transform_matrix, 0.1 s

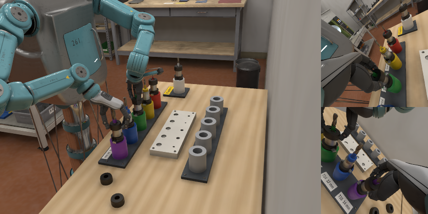R 324 -195 148, 0 -1 -100, 98 21 0, 38, tips 5 21 123, 26 72 125, 7 76 126. L 323 4 150, 0 1 -100, 69 -72 0, 33, tips 15 -23 124, 24 -71 125, 5 -70 124. Base. Camera 805 -1007 702, -31 83 -47, 95 32 -6
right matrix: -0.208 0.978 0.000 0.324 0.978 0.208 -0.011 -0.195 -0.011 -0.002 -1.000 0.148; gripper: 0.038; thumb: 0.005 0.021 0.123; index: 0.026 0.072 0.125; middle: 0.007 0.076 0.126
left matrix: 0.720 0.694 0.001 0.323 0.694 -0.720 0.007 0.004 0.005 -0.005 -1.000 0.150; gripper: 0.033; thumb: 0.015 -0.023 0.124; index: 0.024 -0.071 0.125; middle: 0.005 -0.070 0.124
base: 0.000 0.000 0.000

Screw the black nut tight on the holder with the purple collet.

right matrix: -0.468 0.884 0.000 0.324 0.884 0.468 0.002 -0.194 0.002 0.000 -1.000 0.149; gripper: 0.022; thumb: 0.015 0.022 0.125; index: 0.024 0.069 0.125; middle: 0.006 0.070 0.126
left matrix: 0.732 0.682 0.002 0.323 0.682 -0.732 0.005 0.005 0.005 -0.003 -1.000 0.150; gripper: 0.017; thumb: 0.006 -0.053 0.113; index: 0.022 -0.056 0.121; middle: 0.007 -0.058 0.120
